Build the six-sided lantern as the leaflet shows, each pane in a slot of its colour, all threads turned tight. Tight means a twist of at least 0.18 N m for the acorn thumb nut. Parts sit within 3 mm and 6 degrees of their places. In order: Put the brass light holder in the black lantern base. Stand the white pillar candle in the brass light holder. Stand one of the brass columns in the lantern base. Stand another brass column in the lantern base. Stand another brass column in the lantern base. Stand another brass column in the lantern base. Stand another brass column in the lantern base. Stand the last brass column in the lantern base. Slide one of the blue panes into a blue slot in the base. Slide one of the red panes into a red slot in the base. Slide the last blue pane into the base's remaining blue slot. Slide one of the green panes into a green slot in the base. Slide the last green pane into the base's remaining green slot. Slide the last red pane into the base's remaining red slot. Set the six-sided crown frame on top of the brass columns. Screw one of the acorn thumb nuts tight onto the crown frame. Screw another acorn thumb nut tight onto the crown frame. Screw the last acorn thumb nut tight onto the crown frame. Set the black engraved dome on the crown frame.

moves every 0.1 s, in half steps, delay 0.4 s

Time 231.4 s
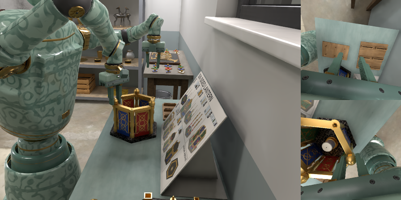C523 R467590467500600499431499428025e451494410 L505572547500600500599500485042e464542603

R500500500500476500500
R500498500500432500500
R500498500500400500500
R499500498500390500500
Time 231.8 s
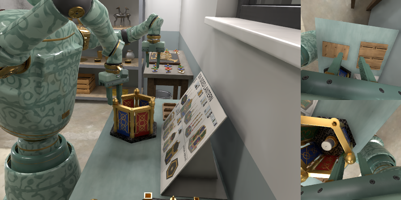C523 R466590468499600500431499427034e451494410 L505572548500600500599500485042e464542603

R500500500500392500500
R498498501500392500500
R500498500500392500500
R499500498500392500500
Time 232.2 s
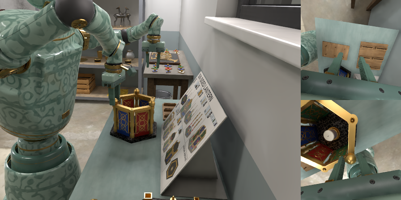C523 R467590468499600500479499402034e454500406 L505572548500600500599500485042e464542603

R500500500500390500500
R500500500500392500500
R498500501500392500500
R497500500500392500500
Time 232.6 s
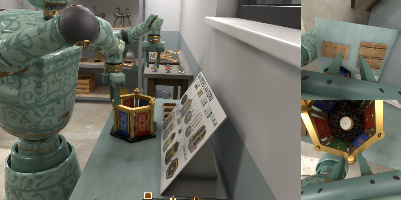C523 R467590468499600499558500418034e457510401 L505572548500600500599500485042e464542603

R499500498500390500500
R500500500500392500500
R500500500500392500500e505548496
R500500500500390500500
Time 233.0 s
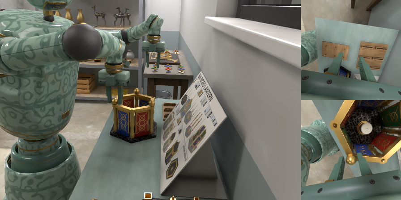C523 R467590468499600499599501487034e459519398 L505572548500600500599500485042e464542603

R500500500500390500500
R498498501500392500500
R498498501500392500500e500548500
R497500500500392500500
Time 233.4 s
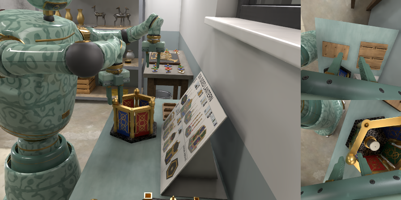C523 R467590468499600499577501564034e460529396 L505572548500600500599500485042e464542603

R499500498500392500500
R500500500500392500500
R498500501500416500500
R498500501502460499500
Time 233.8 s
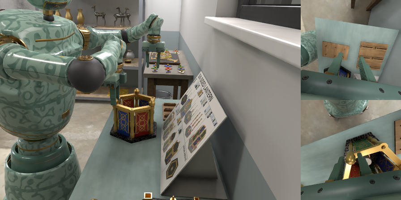C523 R467590468499600499505501600034e460539396 L505572548500600500599500485042e464542603

hold
R499500498500500500500
hold
hold
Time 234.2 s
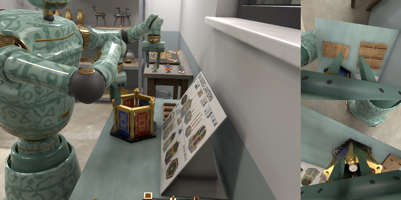C523 R467590468499600499441500581034e460547397 L505572548500600500599500485042e464542603

R500498500500500500466
hold
hold
hold
R500498500500528500500e502496499
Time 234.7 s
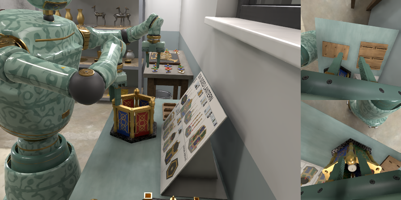C523 R467590468499600500440500580034e460548397 L505572548500600500599500485042e464542603

R497498500500574500500
R497498500500604500500
R497498500500614500500e501454494
R497498500500616500500
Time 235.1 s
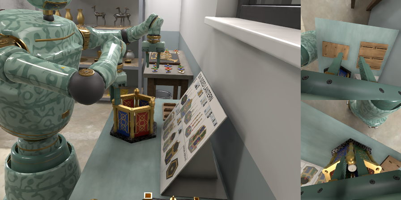C523 R467590468499600500442500582025e460548397 L505572548500600500599500485042e464542603

R497498500500618500500
R497498500498616501500
R497498500498616501500e498454504
R497498500498616501500
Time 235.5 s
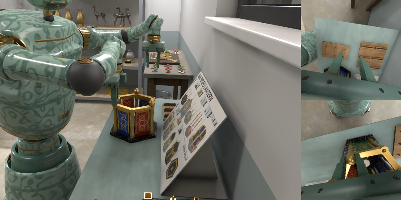C523 R467590468499600500515500599025e460541396 L505572548500600500599500485042e464542603

R498498501500616500500
R498498501500616500500
R498498501498616501500
R498498501498614501500
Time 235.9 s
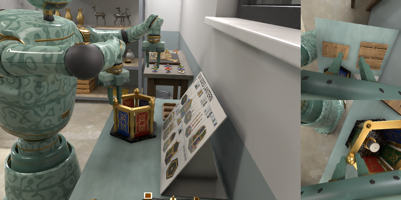C523 R467590468499600500586500551025e460530396 L505572548500600500599500485042e464542603

R497498502500616500500
R497500502500616500500e492458516
R497500502500614500500
R497500502500614500500
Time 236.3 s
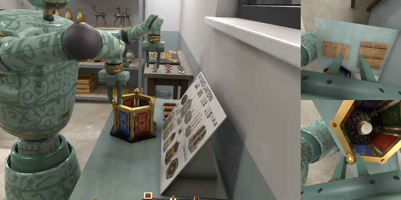C523 R467590468499600499594501466025e459519398 L505572547500600500599500485042e464542603

R497500502500616500500
R496500501500616500500
R496500501500618500500
R497500502498618501500
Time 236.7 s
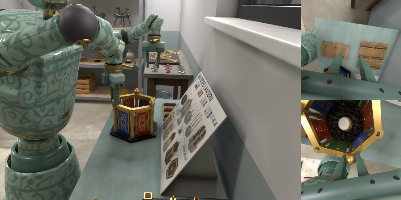C523 R467590468499600500534500406025e457509401 L505572547500600500599500485042e464542603

R498498501498616501500
R500498500499592498500
R499498498499546498500
hold
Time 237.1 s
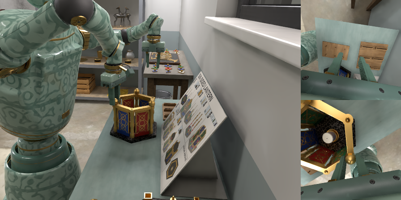C523 R466590468499600500450500414025e453499407 L505572548500600500599500485042e464542603

hold
R499498498500500500521
hold
hold
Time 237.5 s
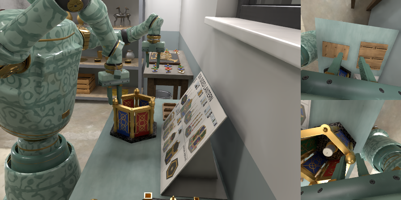C523 R467590468500600500413500450025e450491413 L505572548500600500599500485042e464542603

hold
R497494500
R499468498
R500440493
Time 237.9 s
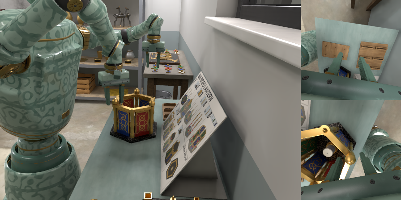C523 R467590468499600500413500450046e450491413 L505572547500600500599500485042e464542603

R499428468
R500434438500498500500
R502464412
R503496396498496501500
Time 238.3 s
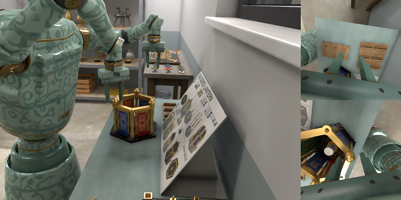C523 R467586468500600500413500450046e448490412 L505572548500600500599500485042e464542603

R504510393498496501500e470534401
R504512390498496501500e465548394
R503512389e459558396
R502512387497496500500e452562404
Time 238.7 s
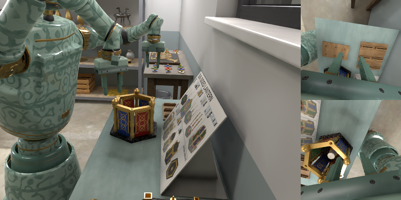C523 R467575453500600501414500449046e440485398 L505572548500600500599500485042e464542603

R503510389e444556417
R503512392497496500500e440558425
R504512390e440560435
R504512390498498501500e440560445
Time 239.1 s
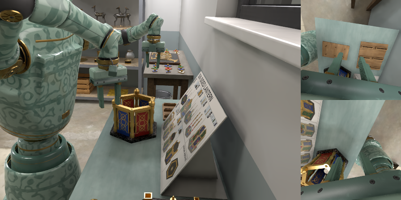C523 R468577429499600501415500447046e431495376 L505572547500600500599500485042e464542603

R503512389498496501500e441560454
R502512387
R502512387497498500500
R501512390497496500500
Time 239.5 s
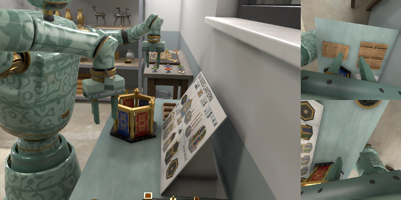C523 R469580406500600500417500445046e418508359 L505572547500600500599500485042e464542603

R504512390
R504512390499496498500
R504520393
R501530400498498501500
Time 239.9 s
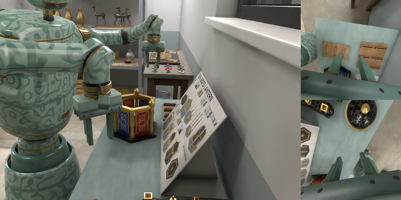C523 R469582382500600501418500443046e406519351 L505572547500600500599499485042e464542603

R501546430
R500554463497498500500
R501536484
R499512496
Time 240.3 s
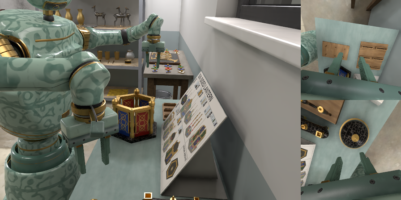C523 R470586359500600501420501441046e399525348 L505572547500600500599500485042e464542603

hold
hold
R502526499
R503552500
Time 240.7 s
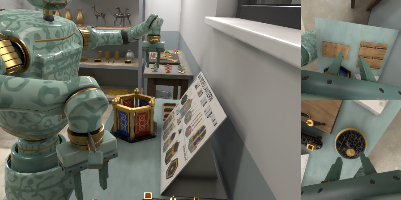C523 R470594352500600500420500440046e399529348 L505572547500600500599500485042e464542603

R500558500
R500544500
R500524500
hold
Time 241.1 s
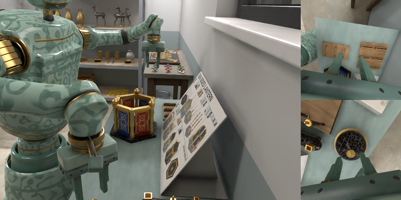C523 R471598352500600500420500440046e399529348 L505572548500600500599500485042e464542603

hold
hold
R497498500500500500460
R497500500500500500460
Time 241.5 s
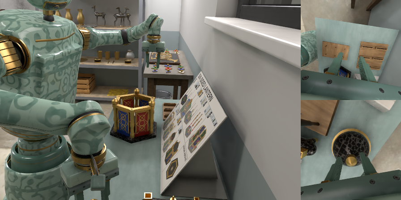C523 R471606352500600500420500440046e401532348 L505572547500600500599500485042e464542603

R500500500500500500460
R500500500500500500490
R500484503500500500490
R500456503500500500490
R502430516
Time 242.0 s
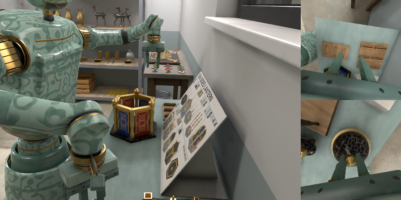C523 R471606352500600500420500440025e401532348 L505572548500600500599500485042e464542603

R503416542
R506414560
R508414566e513462508 Le500498500
R507426574e520458510 Le502506499
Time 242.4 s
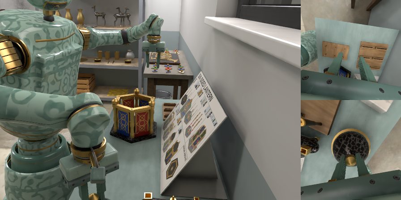C523 R471600352500600500420500440025e400531348 L505572547500600500599500485042e464542603

R508444586e527462513
R510460595e537464517
R512468601e547460523
R512474601
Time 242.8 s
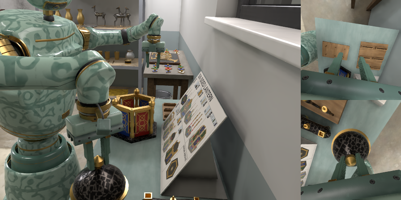C523 R472583365500600500420500440025e401525349 L505572548500600500599500485042e464542603

R510476602
R511476603
R512474605
R512474605
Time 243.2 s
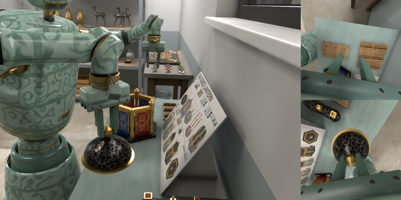C523 R475575385500600500420499440025e409516352 L505572547500600500599500485042e464543602

R510476602
R510476602
R511474603
R511474603
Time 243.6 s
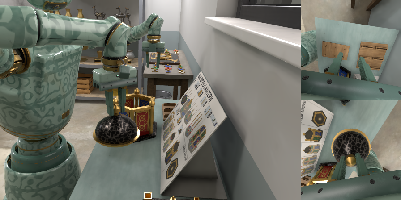C523 R478570408499600500420499440025e421508360 L505572547500600500599500485042e464543602

R510476602
R510476602
R511474603
R513474602
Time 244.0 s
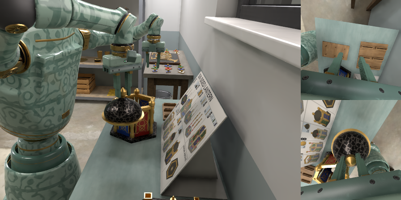C523 R480565430499600499420499440025e433500373 L505572547500600500599500485042e464543602

R511474603
R512486601
R510502599
R509524580501498502500
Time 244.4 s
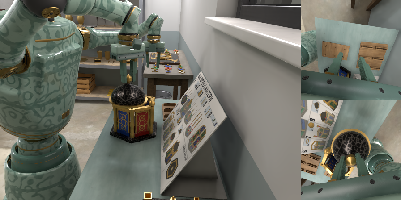C523 R483560452499600499420499440025e442493390 L505572547500600500599500485042e464543602

R507544550
R503540520
R501518504
hold
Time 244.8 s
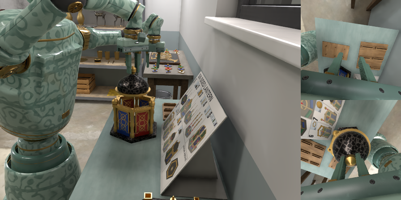C523 R485560473499600499420499440025e449491410 L505572548500600500599500485042e464543602

hold
R500498500
hold
R499500498500500497500
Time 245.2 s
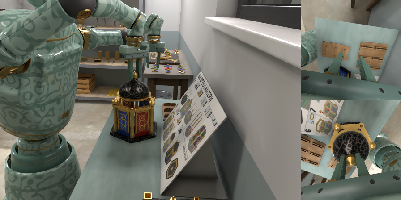C523 R486566478499600500421499439025e453495416 L505572547500600500599500485042e464543602

R499504498
R499506498
R500514500
R500524500
R497526500
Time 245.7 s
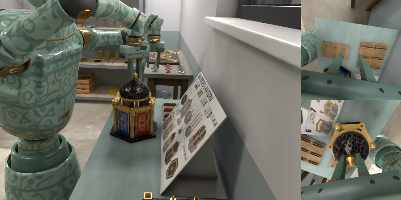C523 R486567478500600500421500439025e453495415 L505572548500600500599500485042e464543602

R499520498
R497512500
hold
hold
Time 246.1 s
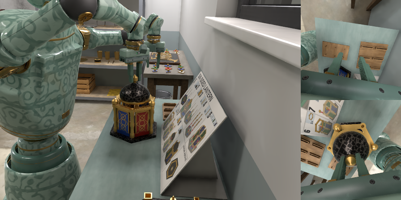C523 R486571478500600500421500439025e454497415 L505572548500600500599500485042e464543602

R498502501500500500516
hold
hold
R499500498
